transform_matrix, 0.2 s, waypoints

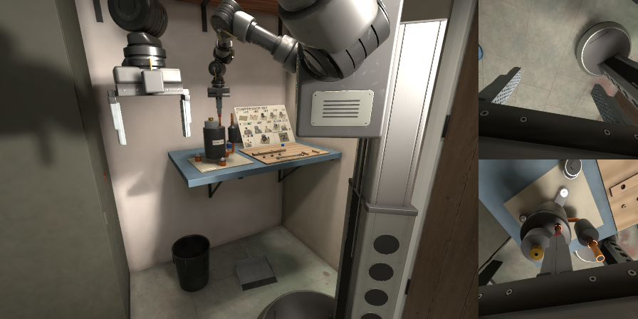R 513 -456 268, 0 0 -100, -92 -39 0, 0. L 401 300 284, 0 -1 -100, -73 -69 0, 110. Base. Camera 145 687 356, 22 -93 -28, -97 -22 -3
right matrix: 0.389 -0.921 0.004 0.513 -0.921 -0.389 -0.002 -0.456 0.004 -0.002 -1.000 0.268; gripper: 0.000
left matrix: 0.685 -0.728 0.001 0.401 -0.728 -0.685 -0.005 0.300 0.005 0.002 -1.000 0.284; gripper: 0.110
base: 0.000 0.000 0.000

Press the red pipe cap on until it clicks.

right matrix: 0.389 -0.921 -0.004 0.512 -0.921 -0.389 0.000 -0.459 -0.001 0.004 -1.000 0.283; gripper: 0.031
left matrix: 0.685 -0.728 0.001 0.401 -0.728 -0.685 -0.005 0.300 0.004 0.003 -1.000 0.283
